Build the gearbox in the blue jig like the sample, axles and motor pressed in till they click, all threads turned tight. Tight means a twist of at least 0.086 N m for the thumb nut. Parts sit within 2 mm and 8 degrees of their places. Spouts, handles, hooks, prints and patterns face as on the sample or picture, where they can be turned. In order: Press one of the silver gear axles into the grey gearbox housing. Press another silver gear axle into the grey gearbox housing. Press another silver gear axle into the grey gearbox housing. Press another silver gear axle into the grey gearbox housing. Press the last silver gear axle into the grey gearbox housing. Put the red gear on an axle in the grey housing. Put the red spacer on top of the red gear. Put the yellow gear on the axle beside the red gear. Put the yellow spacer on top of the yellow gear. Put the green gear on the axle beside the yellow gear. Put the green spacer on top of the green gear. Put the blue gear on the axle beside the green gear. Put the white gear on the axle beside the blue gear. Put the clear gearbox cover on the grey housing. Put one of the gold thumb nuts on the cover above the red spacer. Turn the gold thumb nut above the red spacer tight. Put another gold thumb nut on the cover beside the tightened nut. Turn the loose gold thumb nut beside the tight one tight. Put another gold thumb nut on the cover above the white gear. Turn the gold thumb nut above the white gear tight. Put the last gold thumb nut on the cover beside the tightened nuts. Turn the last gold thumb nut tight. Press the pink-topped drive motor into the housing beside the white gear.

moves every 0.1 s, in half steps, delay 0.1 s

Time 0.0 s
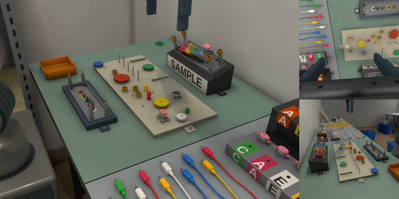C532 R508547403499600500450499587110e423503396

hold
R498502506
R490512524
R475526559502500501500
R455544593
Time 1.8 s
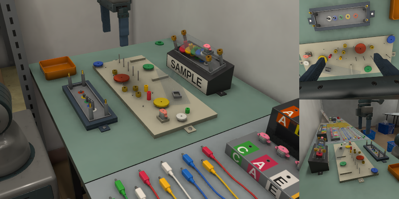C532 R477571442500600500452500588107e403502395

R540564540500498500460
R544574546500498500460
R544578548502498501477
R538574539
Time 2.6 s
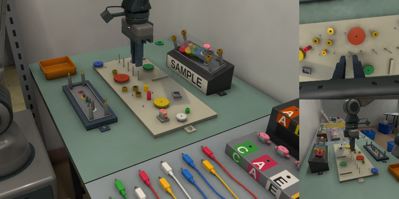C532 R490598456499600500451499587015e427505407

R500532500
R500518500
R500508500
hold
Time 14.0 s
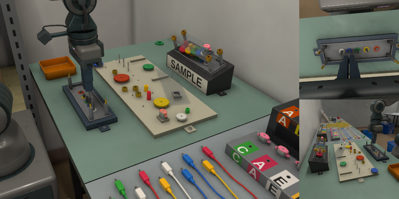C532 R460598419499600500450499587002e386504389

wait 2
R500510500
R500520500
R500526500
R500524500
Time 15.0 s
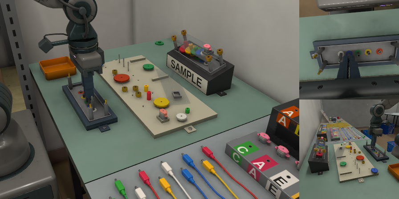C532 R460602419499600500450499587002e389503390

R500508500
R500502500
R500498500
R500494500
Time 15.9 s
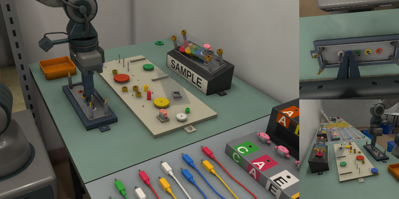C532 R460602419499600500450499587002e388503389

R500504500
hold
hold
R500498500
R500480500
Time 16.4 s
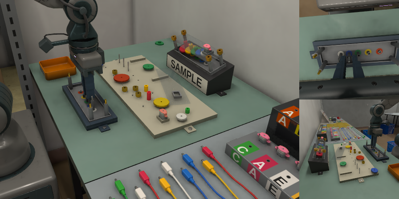C532 R460602419499600500450499587013e389503390

R503462505
R512454527
R524456556
R536474585
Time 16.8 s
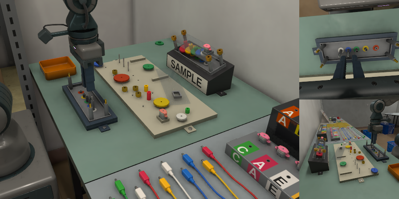C532 R461596421500600500450500587013e387503389

R541494601
R545506609
R545506609
R544504611
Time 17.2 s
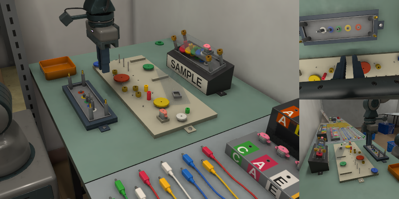C532 R469593441499600499450500587013e402502395

R545506609
R541512601
R537518588
R527530561
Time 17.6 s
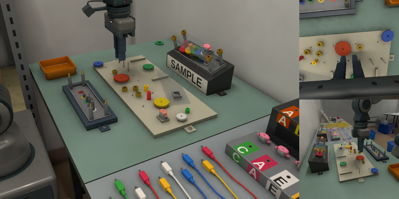C532 R478594463499600499450500587013e421504406

R516540537
R506542514
R501536503
R501520498
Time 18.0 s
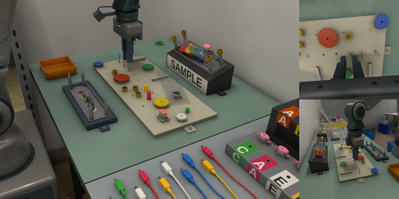C532 R482602472499600499450500587013e430507412

R501508498
hold
hold
R500500500500502500487
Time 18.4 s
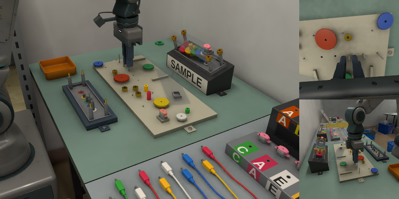C532 R482605472499600500450500587013e431507413

hold
hold
hold
hold
hold
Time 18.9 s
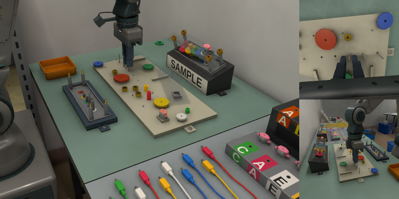C532 R482605472499600500451500587013e431507413

hold
hold
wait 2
R500480500
R498458499
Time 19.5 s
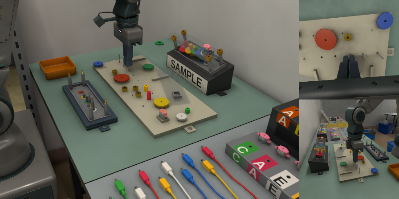C532 R482604472499600500451500587002e431507413

R497430495
R493418483
R475432452
R459460419
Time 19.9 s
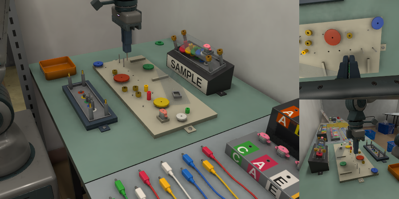C532 R481590469499600500451500587002e425505409

R448484401
R447494397
R446500394
R446500394
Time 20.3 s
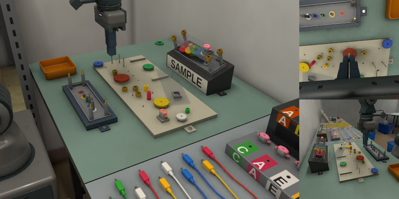C532 R471587449500600500451499587002e408502398

R445502396
R449506404
R461522425
R476538450
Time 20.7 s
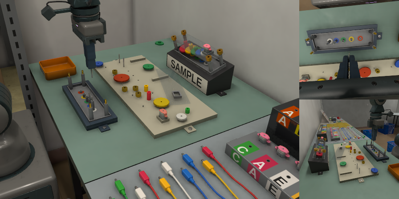C532 R460588429500600501451499587002e388503389

R489544475
R497538491
R501524498
hold
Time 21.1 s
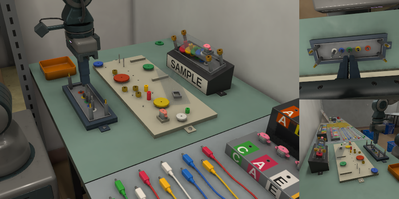C532 R458596424499600500451500587002e385504388

hold
hold
R499506502
R499512502
R500514500
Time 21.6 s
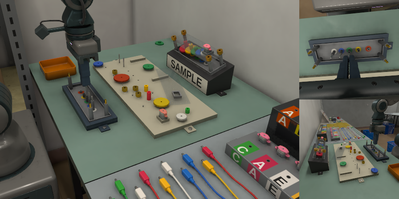C532 R458597424499600500451500587002e386504388

R500512500
hold
R500502500
hold
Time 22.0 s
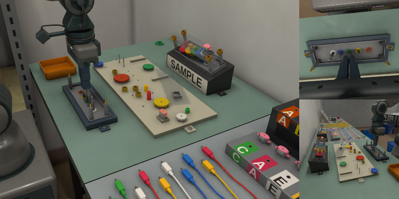C532 R458599424499600500451500587002e387504388

hold
R500512500
R500524500
R500526500
R500522500
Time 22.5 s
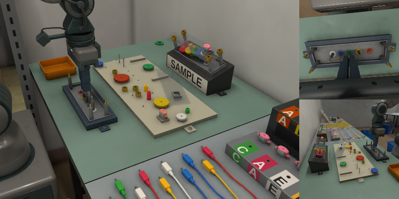C532 R458602424499600500451500587002e388503389

R500516500
hold
R500508500
R500502500
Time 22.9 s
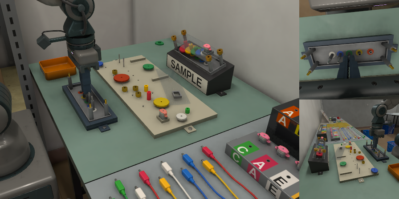C532 R458603424499600500451500587002e389503389

R500498500
R500494500
hold
hold
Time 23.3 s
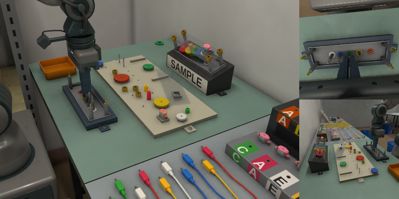C532 R458602424499600500451500587002e388503389

hold
R500502500
R500504500500500500511
R500504500
hold
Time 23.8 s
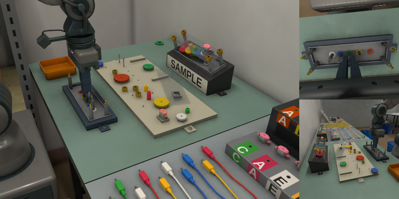C532 R458602424499600500451500587013e388503389

hold
R500498500
R500484500
R501468503
R507454519
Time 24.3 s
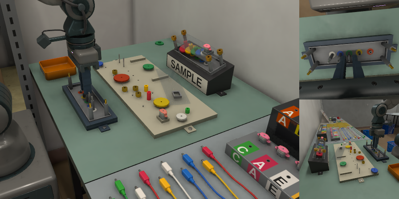C532 R458601424499600500451500587013e388503389

R516452543
R525468571
R533490588
R538504598
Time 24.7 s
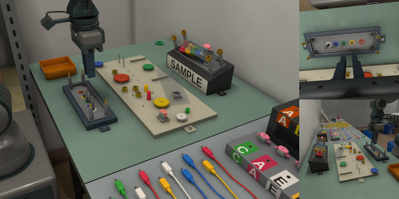C532 R460593432499600500451500587013e391503390

R537506600
R537504600
R537504600
R537504600
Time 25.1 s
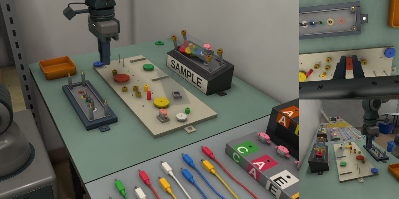C532 R468593453499600499451500587013e408502399

R534506597
R531514588
R527522574
R518532548
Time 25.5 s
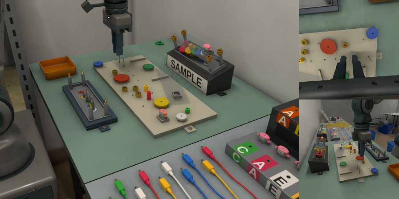C532 R475595473499600499451500587013e424505410

R509538524
R504536506
R502530501
R498518499
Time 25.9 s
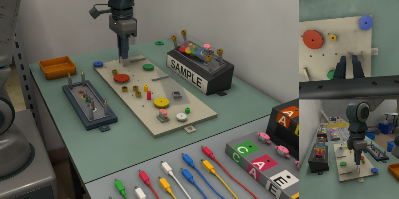C532 R478602480499600499451500587013e431507415

R498510499
hold
hold
R500498500502500501487
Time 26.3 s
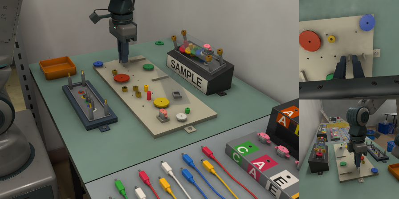C532 R478605480499600499451500587013e432508416

hold
R500500500500500500500
hold
hold
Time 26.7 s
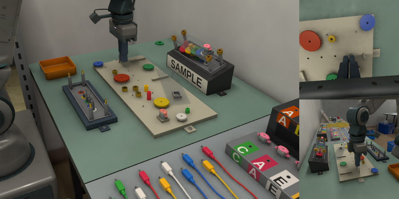C532 R478605480499600500451499587002e432508415

hold
R500482500
R501462498
R499436496
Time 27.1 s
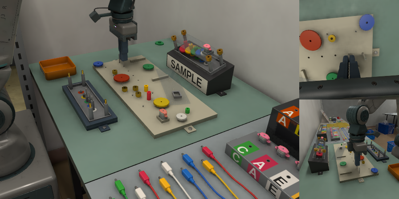C532 R478601480499600500451500587002e430507415

R495424490
R483432463
R469452433
R457476411
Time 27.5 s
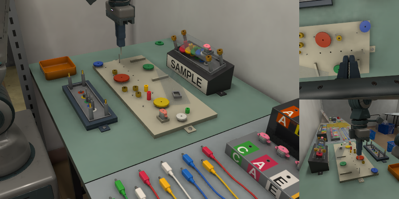C532 R475589475499600500451499587002e425505410

R453492403
R454500401
R454500401
R452500401
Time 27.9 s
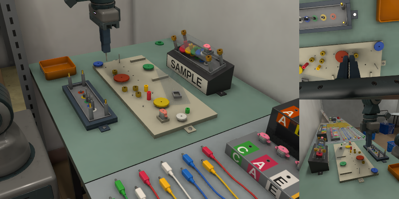C532 R466587455499600501451499587002e407502399

R452500402
R456506408
R462514421e431514474
R477530448
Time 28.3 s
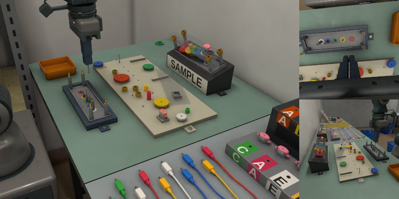C532 R456588435499600501451499587002e389503389

R489544475
R498546493
R499538497
R500522500
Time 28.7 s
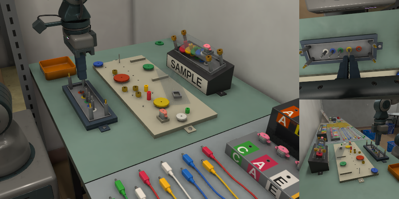C532 R454597430499600500451499587002e386504388

hold
R500500500
hold
hold
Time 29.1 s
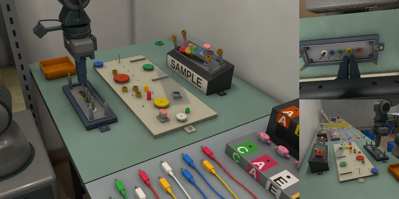C532 R454598430499600500451499587002e386504388

R500506500
R500512500
R500514500
R500512500
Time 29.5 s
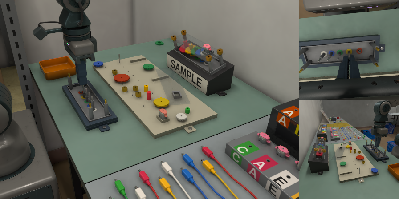C532 R454600430499600500451499587002e386504389

hold
hold
hold
R500508500
R500516500
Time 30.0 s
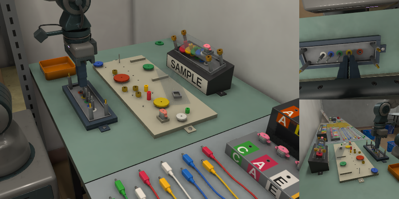C532 R454601430499600500451499587002e387504389

R500518500
R500516500
R500516500
hold
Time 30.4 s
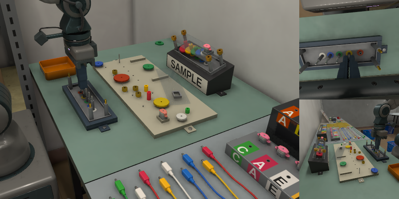C532 R454603430499600500451499587002e388503389

R500508500
R500502500
R500498500
R500494500
